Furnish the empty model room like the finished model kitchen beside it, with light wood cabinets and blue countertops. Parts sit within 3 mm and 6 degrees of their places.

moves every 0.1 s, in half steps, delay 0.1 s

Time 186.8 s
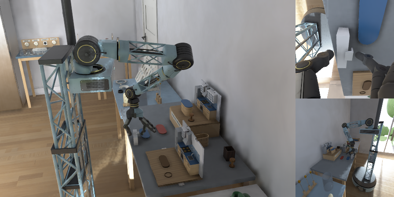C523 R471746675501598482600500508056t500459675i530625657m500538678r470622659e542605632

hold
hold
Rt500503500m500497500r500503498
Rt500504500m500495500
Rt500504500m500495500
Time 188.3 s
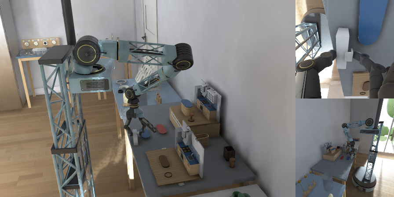C523 R471746675501598482600500508037t500468676i530622659m500528678r470622659e542606633

R500496500t500512497i500492506r500492506
R500490500i500492506r500492506
R500482500i500492506r500492505
R500474500i500492505r500492505
R500464500t500511497i500492505r500492505
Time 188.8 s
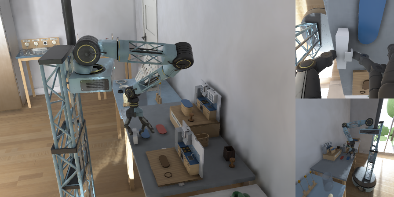C523 R471744676501598483600500508036t500468675i530611668m500527678r470610668e543604633

R500462500i500492505r500492505e504472491
R500466498i500492505r500492504
R500478498i500492504r500491504
Ri500495502r500493504
hold
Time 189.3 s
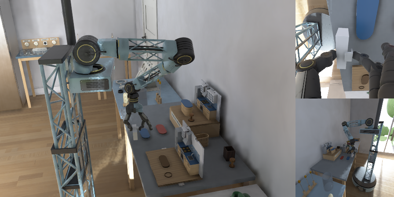C523 R471736675501598483600500508036t500468675i530599675m500527678r470598674e543598631

R500498500i500497501
hold
R505494495
R511488484
R521476470
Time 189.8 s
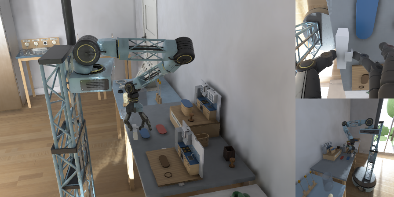C523 R472736675501598482600500508036t500468675i530595676m500527678r470595677e543597631

R531464458500498502500
R543454445
R549446434500498500500e501418418
R553440425500498500500e493408410
R555438423500496500500e487396409
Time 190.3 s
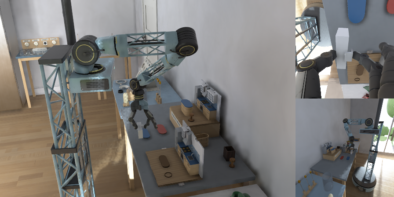C523 R481725662501599483600500509036t500468675i530595676m500527678r470595677e545582617

R557438422e476394417
R557442424498498500500e471396420
R559444424498498500500e463396423
R558448420498496502500e457396423
R560450418
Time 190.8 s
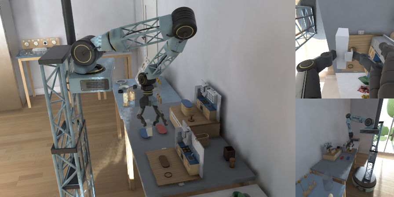C523 R496710642501599483599501512036t500468675i530595676m500527678r470595677e538555594

R560456418500498500500
R562460417500496500500e445416443
R564464415498496500500e446424449
R565470413
R565476413498498500500
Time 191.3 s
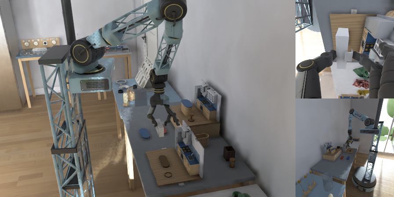C523 R512699620501599483599502515036t500468675i530595676m500527678r470595677e525532578

R565482413e457454465
R568484414500496500500e461466465
R570490416500496500500
R576496419
R583508432498498500500
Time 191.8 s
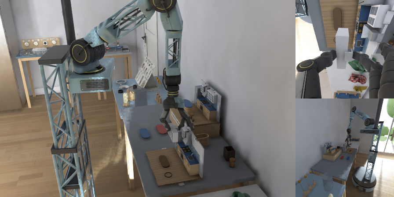C523 R529696598501599483598502518036t500468675i530595676m500527678r470595677e514521569

R590522447498498500500e508530476
R586532470e521546480
R572538491500498498500e527550493
R554534506e530544507
R539528511
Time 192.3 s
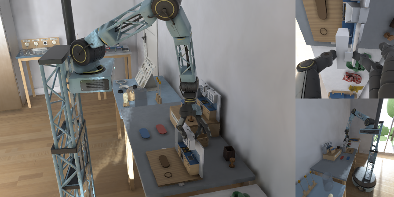C523 R550703589501599483598503519036t500468675i530595676m500527678r470595677e516528564

R524514508
R509506502
hold
hold
hold
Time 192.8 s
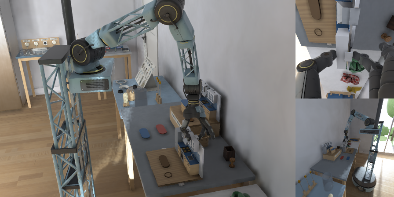C523 R554706590501598482598502519036t500468675i530595676m500527678r470595677e520533565

R505502503
R507504505
R507508505502500500500
R505508503
R502510500
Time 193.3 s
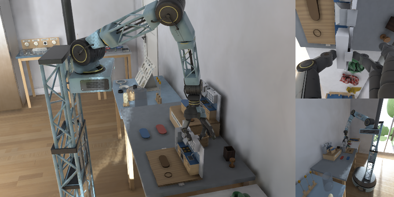C523 R555707591502599483598502519036t500468675i530595676m500527678r470595677e520534565

R502512500
R500514500
R500510500
R500506500
hold
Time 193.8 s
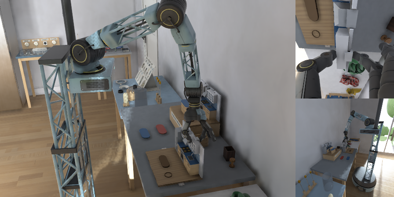C523 R555710591502599483598502519036t500468675i530595676m500527678r470595677e522537565

hold
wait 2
R500500500498500500500
R500504500
R500508500
R500510500
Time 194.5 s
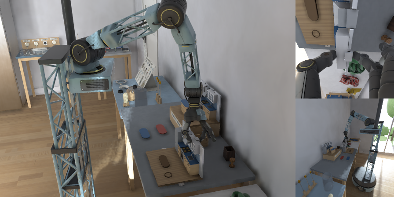C523 R555711591502598482598502519036t500468675i530595676m500527678r470595677e522537566

R500510500
R500508500
R500504500
hold
R500500500
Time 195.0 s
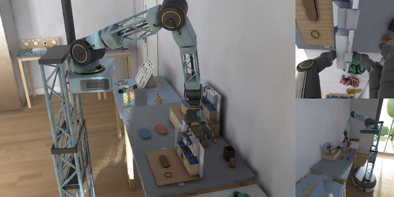C523 R555713591502598482598502519036t500468675i530595676m500527678r470595677e523539566

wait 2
Rt500506499m500491498
Rt500499500m500499500
R500498500m500501500
R500498500
R500498500t500499500m500501500
R500496500
Rt500495500i500502499m500505500r500502499
Rt500490500i500515492m500509500r500515491
R500498500i500517491m500509500r500522487
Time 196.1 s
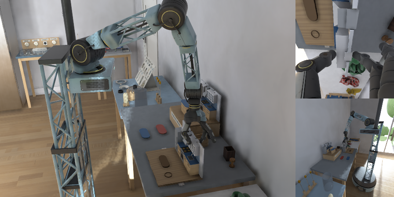C523 R556712591502598482598502519044t500464676i530596675m500531678r470596676e523539566

Rt500495500i500516490r500523485
Rt500499500i500515489m500503500r500516489
Ri500513490r500509493
R500498500t500499500i500509493m500502500r500505496
R500488500t500496500i500505496m500506500r500502498
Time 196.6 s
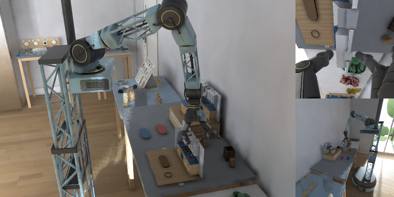C523 R556712591502598482598502519058t500458676i530621660m500539678r470623659e523538566

R501474504t500492500m500509500
R503462516502500500500t500489500m500511500r500501499
R508454533t500488500i500501499m500511500r500503497
R516452554504498501500t500488500m500512500
R523454571506498501500t500487500m500512500
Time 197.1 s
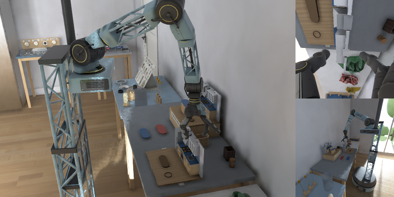C523 R557704595502599484598501519082t500447676i530624657m500552678r470622659e521533567

R526460576506498501500t500487500m500512500
R525466581506498501500t500487500m500512500
R526474585509498502500t500487500m500512500
R526484587509496502500t500486500m500511500
R528496586508496501500t500488500m500511500
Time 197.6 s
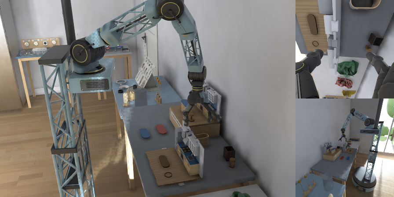C523 R563695616501599490598501521118t500429676i530624657m500570679r470622659e521529572

R526508587508498501500t500489500m500510500
R526520587508498501500m500507499
R526532583506498501500
R524542577506498501500
R524552573506498501500
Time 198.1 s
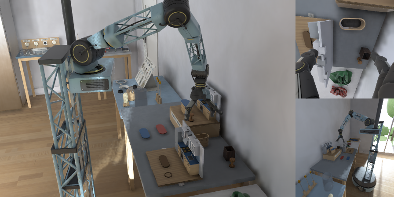C523 R570699638500600495597501524142t500416676i530624657m500582678r470622659e529538580

R520562561506498499500
R516572552506498499500e532564539
R510582533
R506586519
R503578508502500498500
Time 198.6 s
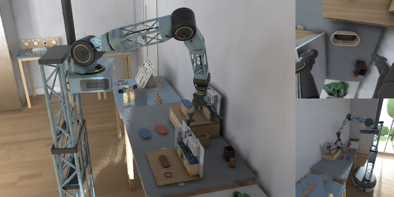C523 R575717651499600499597501525143t500415676i530624657m500582678r470622659e537555589

R500564500
R500546500
R498532500
R500516500
R500506498
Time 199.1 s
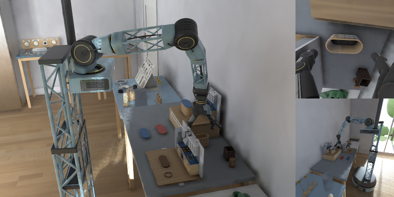C523 R575731652500600500597501525143t500415676i530624657m500582678r470622659e541568592

hold
hold
R498516502
R497536505
R495550505502498500500
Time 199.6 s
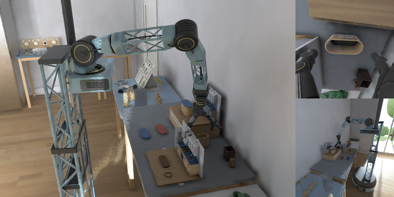C523 R574733652500600500597500525143t500415676i530624657m500582678r470622659e541569593

R496552503e507536515
R498544500
R500532500
R500518500
hold
